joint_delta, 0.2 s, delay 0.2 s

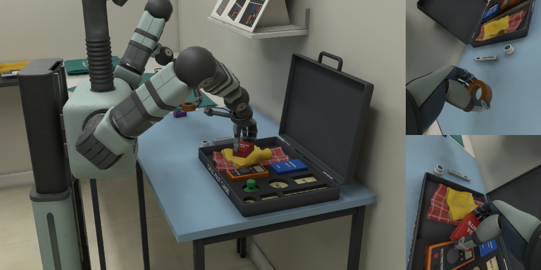R joints 133 14 54 109 21 -11 -45, 442 60 910, -5 2 -100, 49 87 0, 65, tips 12 -3 105, 17 75 105, 4 75 105, -11 74 102. L joints 152 17 -83 123 -72 -23 -61, 296 448 918, -2 -5 -100, -95 30 1, 49, tips 12 -5 105, 18 -65 105, 3 -68 105, -11 -63 102. Torso joints 612. Base. Camera 257 -1296 1484, 5 93 -37, 100 -6 -2

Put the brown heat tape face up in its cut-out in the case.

R485513473434550513553485t499517501i500490500m500495500r500497500 L507454587523524482471485t500483498i499509499m500506499r501503499 B500500500
